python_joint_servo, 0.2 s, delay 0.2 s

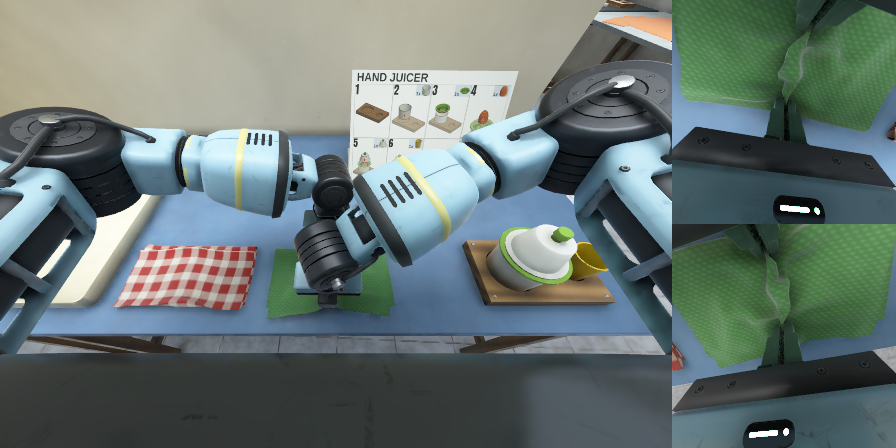R joints 125 6 -115 117 -100 68 -66, 352 13 27, 11 -1 -99, -2 -100 0, 4. L joints 118 12 -108 94 94 -73 -99, 449 9 25, -8 0 -100, 0 100 0, 3. Torso joints 401. Base. Head 0 54. Camera 189 0 496, 59 0 -81, 0 -100 0
right.servo_j([2.182, 0.098, -2.003, 2.036, -1.744, 1.181, -1.159])
right.gripper.move(0.004)
left.servo_j([2.057, 0.214, -1.883, 1.646, 1.643, -1.274, -1.730])
left.gripper.move(0.003)
torso.move(0.401)
base.move(0.000, 0.000, 0.000)
head.move(0.001, 0.942)

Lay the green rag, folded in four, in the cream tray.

right.servo_j([2.187, 0.099, -1.998, 2.039, -1.739, 1.184, -1.161])
right.gripper.move(0.005)
left.servo_j([2.061, 0.213, -1.879, 1.646, 1.649, -1.280, -1.732])
left.gripper.move(0.002)
head.move(-0.001, 0.941)
